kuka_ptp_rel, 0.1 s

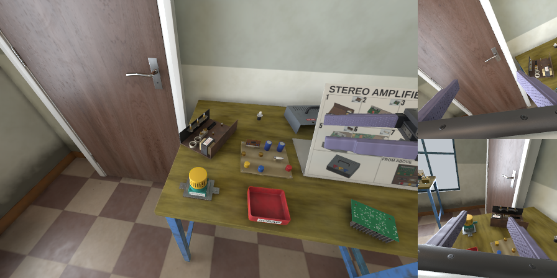R joints -19 45 56 124 -62 81 -34, 367 -325 1090, 59 75 -29, 76 -64 -10, 90. L joints 36 78 39 139 -83 91 18, 360 305 1289, 92 -23 -32, -34 -88 -33, 128. Torso joints 343. Base. Head -11 43. Camera 151 -16 1317, 72 -14 -68, -19 -98 0

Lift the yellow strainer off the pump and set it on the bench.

R: PTP_REL {A1 0.33, A2 2.01, A3 -5.22, A4 2.63, A5 -3.71, A6 -3.21, A7 1.36}
